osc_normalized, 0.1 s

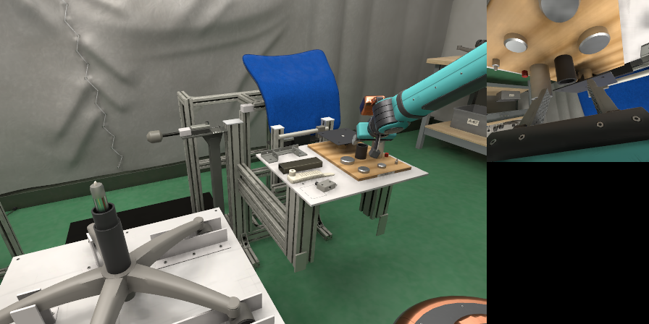R 656 -51 89, 69 -34 -64, 44 90 0, 64. Base. Camera -86 669 471, 85 -30 -43, -35 -94 -3

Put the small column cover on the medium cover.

[0.000, 0.001, 0.002, 0.000, 0.000, 0.000, 0.09, 0.000, 0.000, 0.000]
